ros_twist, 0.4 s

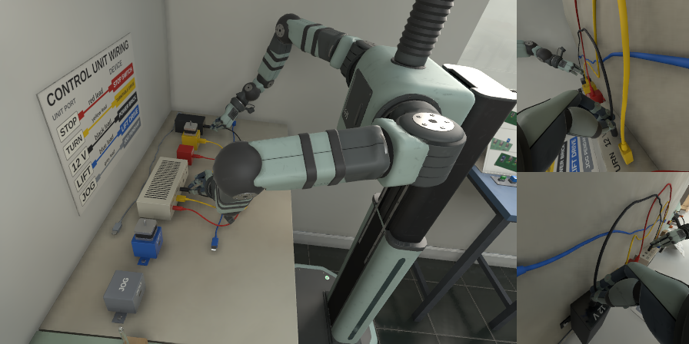R 499 -422 34, 80 -19 -57, -1 94 -33, 0, tips 13 34 106, 22 41 105, 5 47 105, -8 36 48. L 499 -39 34, 81 -13 -58, 15 99 -1, 0, tips 14 -33 105, 21 -43 106, 3 -43 105, -8 -36 48. Base. Camera 338 646 660, -3 -79 -61, -99 -5 11

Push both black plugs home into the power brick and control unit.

right_twist: {linear: {x: 0.003, y: 0.002, z: 0.001}, angular: {x: 0.00, y: 0.00, z: 0.00}}
right_gripper: {position: 0.000}
right_thumb: {thumb_x: 0.000, thumb_y: -0.011, thumb_z: 0.003}
right_index: {index_x: 0.001, index_y: 0.003, index_z: 0.002}
right_middle: {middle_x: 0.001, middle_y: 0.006, middle_z: 0.001}
right_ring: {ring_x: 0.000, ring_y: -0.004, ring_z: 0.008}
left_twist: {linear: {x: 0.002, y: 0.000, z: 0.000}, angular: {x: 0.01, y: 0.00, z: 0.00}}
left_gripper: {position: 0.000}
left_thumb: {thumb_x: 0.000, thumb_y: 0.011, thumb_z: 0.007}
left_index: {index_x: 0.002, index_y: -0.006, index_z: 0.003}
left_middle: {middle_x: 0.001, middle_y: -0.006, middle_z: 0.004}
left_ring: {ring_x: 0.000, ring_y: 0.000, ring_z: 0.003}
cmd_vel: {linear: {x: 0.001, y: 0.000}, angular: {z: 0.002}}
